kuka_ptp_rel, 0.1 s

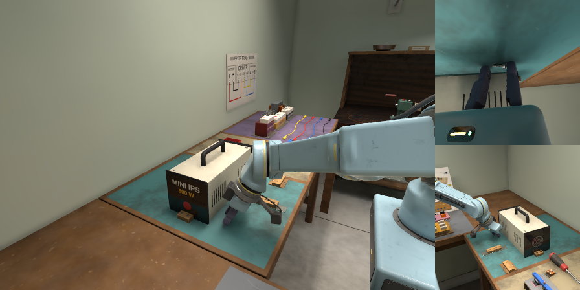R joints -80 67 -73 121 89 61 -86, 509 258 816, 42 16 -89, -35 94 0, 27. Torso joints 455. Camera 276 684 1209, 48 -79 -37, -86 -52 -1

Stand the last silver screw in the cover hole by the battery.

PTP_REL {A1 -0.10, A2 -0.22, A3 -0.13, A4 -0.14, A5 -0.39, A6 -0.09, A7 0.37}
